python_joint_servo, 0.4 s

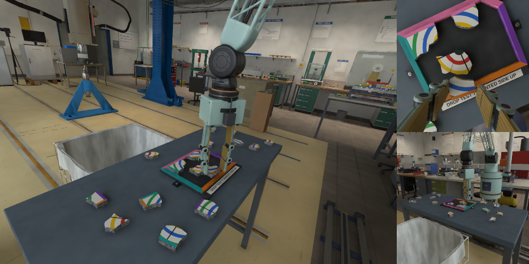R joints -7 44 118 -1 19 39, 690 79 918, -2 -1 -100, -51 -86 2, 59. Torso joints 223. Camera 423 563 1258, 54 -75 -37, -78 -62 9
arm.servo_j([-0.122, 0.762, 2.062, -0.020, 0.335, 0.679])
arm.gripper.move(0.059)
torso.move(0.223)

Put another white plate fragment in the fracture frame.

arm.servo_j([-0.126, 0.767, 2.054, 0.005, 0.322, 0.582])
arm.gripper.move(0.049)
